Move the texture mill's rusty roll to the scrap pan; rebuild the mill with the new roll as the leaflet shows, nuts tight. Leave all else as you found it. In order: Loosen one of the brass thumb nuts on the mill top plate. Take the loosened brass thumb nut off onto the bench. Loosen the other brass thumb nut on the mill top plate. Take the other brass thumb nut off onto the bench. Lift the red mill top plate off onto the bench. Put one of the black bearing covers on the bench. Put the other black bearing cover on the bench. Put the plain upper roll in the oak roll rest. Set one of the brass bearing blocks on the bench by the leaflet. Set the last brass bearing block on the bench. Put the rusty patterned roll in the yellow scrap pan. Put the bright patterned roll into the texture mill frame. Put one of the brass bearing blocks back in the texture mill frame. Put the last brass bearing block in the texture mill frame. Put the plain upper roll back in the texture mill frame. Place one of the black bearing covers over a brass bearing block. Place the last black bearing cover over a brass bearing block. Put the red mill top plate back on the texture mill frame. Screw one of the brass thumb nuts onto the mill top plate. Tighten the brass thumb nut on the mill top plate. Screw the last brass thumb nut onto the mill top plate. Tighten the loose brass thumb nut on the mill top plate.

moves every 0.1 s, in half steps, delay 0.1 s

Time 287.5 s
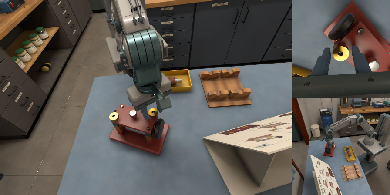C550 R494605319500600500424500435039e472532403

R497500500501384501500
R500500500501382501500
R503500500501382501500
R500502500500382500500
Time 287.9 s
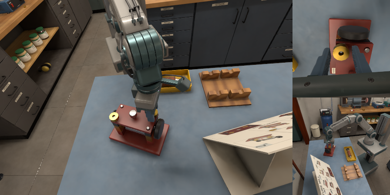C550 R494605319500600500496500400039e468533402

R500502500500382500500
R500500500501382501500
R503500500501382501500
R500500500501384501500
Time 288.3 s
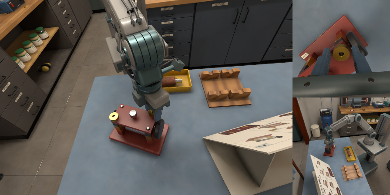C550 R494605319500600500571500429039e463534400

R499500501500390500500
R500500500500428500500
R500500500500470500500
hold
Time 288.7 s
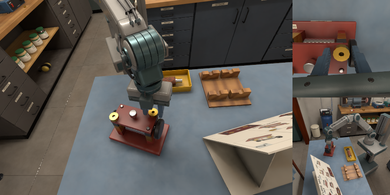C550 R494605319500600500597500475039e460535399

hold
R500500500
R500500500500526500484
R500500500499568499500
R500500500499604499500
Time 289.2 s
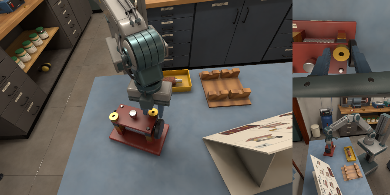C550 R494605319500600500593500463028e461534400

R500500500499616499500
R500500500500618500500
R500500500499618499493
R500500500499618499504
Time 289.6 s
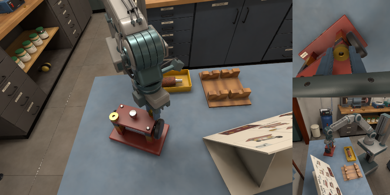C550 R494605319500600500538500408027e466533401

R500498500499618499500
R500498500499618499500
R500498500497618497500
R500498500497618497500
